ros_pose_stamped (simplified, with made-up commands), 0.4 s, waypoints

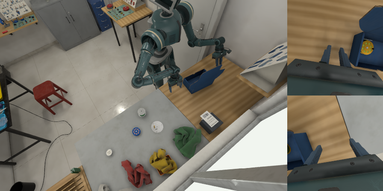R 321 -263 115, 19 -8 -98, -43 -90 -1, 86. L 495 176 129, 38 -17 -91, -42 -91 0, 26. Base. Camera 602 -867 1116, -40 33 -86, 77 63 -11
right_pose: {position: {x: 0.3210, y: -0.2632, z: 0.1151}, orientation: {x: 0.970, y: -0.219, z: 0.102, w: 0.019}}
right_gripper: {position: 0.0865}
left_pose: {position: {x: 0.4954, y: 0.1755, z: 0.1295}, orientation: {x: 0.954, y: -0.212, z: 0.209, w: 0.045}}
left_gripper: {position: 0.0258}
base: {forward: 0.0000, left: 0.0000, turn_left: 0.000}

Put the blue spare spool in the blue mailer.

right_pose: {position: {x: 0.2779, y: -0.4061, z: 0.1158}, orientation: {x: 0.970, y: -0.219, z: 0.102, w: 0.023}}
right_gripper: {position: 0.0864}
left_pose: {position: {x: 0.4954, y: 0.1754, z: 0.1296}, orientation: {x: 0.954, y: -0.211, z: 0.209, w: 0.045}}
base: {forward: -0.0001, left: 0.0000, turn_left: 0.000}
